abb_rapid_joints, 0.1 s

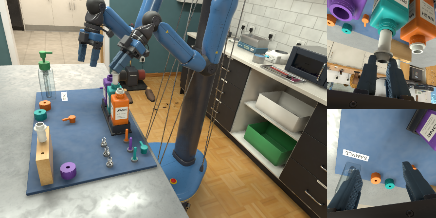R joints -20 18 107 0 -111 0, 536 -50 193, 24 8 -97, -34 94 0, 68. L joints -19 -5 134 -19 -87 21, 496 149 232, 70 11 -71, -15 99 0, 20. Torso joints 782. Base. Camera 830 881 532, -54 -68 -50, -82 57 12
T_ROB_R: MoveAbsJ [-20.1,18.4,107.4,-0.1,-111.2,0.2], vmax, fine, tool0;
T_ROB_R: g_MoveTo 68.2;
T_ROB_L: MoveAbsJ [-19.1,-5.3,133.7,-19.2,-87.0,21.3], vmax, fine, tool0;
T_ROB_L: g_MoveTo 19.7;
Set_torso [782.1];
Set_base [0.0,0.0,0.0];

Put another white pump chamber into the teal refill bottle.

T_ROB_L: MoveAbsJ [-19.1,-6.6,131.9,-19.3,-84.1,22.3], vmax, fine, tool0;
T_ROB_L: g_MoveTo 15.6;
